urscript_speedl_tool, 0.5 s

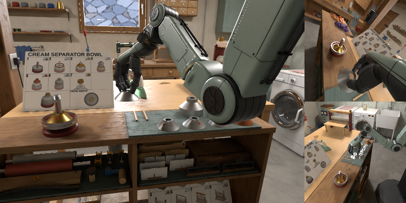R -79 172 719, 0 100 -1, -83 0 56, 33, tips 28 37 149, 30 87 150, 5 91 150, -16 92 146. Camera 1199, 0 30 95, 100 -2 0

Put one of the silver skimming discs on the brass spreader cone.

speedl(in_tool([0.117, 0.144, -0.033, 0.00, 0.00, 0.71]), a=5)
rq_move(214)
set_thumb([0.000, 0.000, 0.000])
set_index([0.000, 0.000, 0.000])
set_middle([0.000, 0.000, 0.000])
set_ring([0.000, 0.000, 0.000])
